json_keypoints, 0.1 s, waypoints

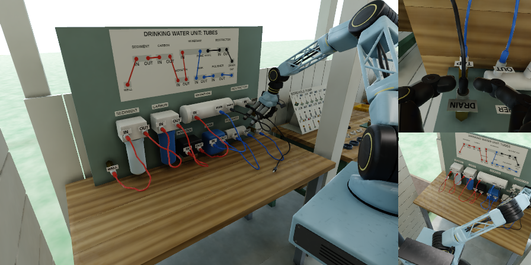R 740 -477 173, 28 -4 -96, 14 99 0, 26, tips 0 -26 158, 30 125 156, 0 23 160, -30 125 157. Base. Camera 8 627 636, 71 -58 -39, -64 -76 -3
{"arm": {"points": [706.7, -472.4, 288.6, 736.9, -499.9, 173.5, 743.5, -454.6, 173.5], "thumb": [0.0, -25.8, 157.6], "index": [30.3, 125.3, 156.4], "middle": [0.0, 23.3, 159.7], "ring": [-30.3, 124.5, 157.1]}, "base": [0.0, 0.0, 0.000]}

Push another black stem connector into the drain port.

{"arm": {"points": [665.4, -476.3, 308.9, 694.8, -503.3, 193.5, 701.0, -458.5, 193.5], "thumb": [0.0, -26.5, 157.9], "index": [30.3, 124.8, 156.2], "middle": [0.0, 23.8, 159.6], "ring": [-30.3, 123.9, 157.7]}, "base": [0.1, 0.0, 0.000]}
